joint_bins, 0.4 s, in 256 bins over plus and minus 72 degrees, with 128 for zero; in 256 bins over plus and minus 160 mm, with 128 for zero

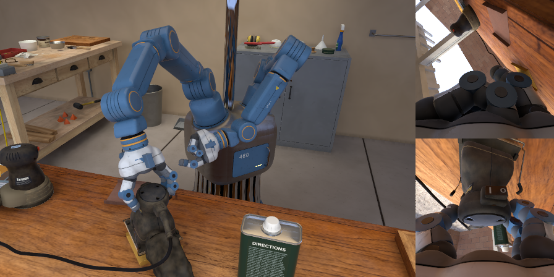R joints 40 34 -2 65 6 58 -150, 505 -555 162, 35 12 -93, -23 97 4, 68, tips 0 -48 116, 15 44 117, -18 42 118. L joints -32 68 16 100 -67 -37 -20, 311 -380 122, -12 -96 -24, 52 15 -84, 0, tips 0 20 119, 15 12 50, -15 12 50. Torso joints 154. Camera 1096 -740 613, -78 44 -45, 49 87 1

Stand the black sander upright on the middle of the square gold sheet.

131 130 129 129 131 125 126 119 128 128 128 128 128 128 128 128 128 128 128 128 128 128 128 128 6 128 128 128 128 128 128 128 128 128 128
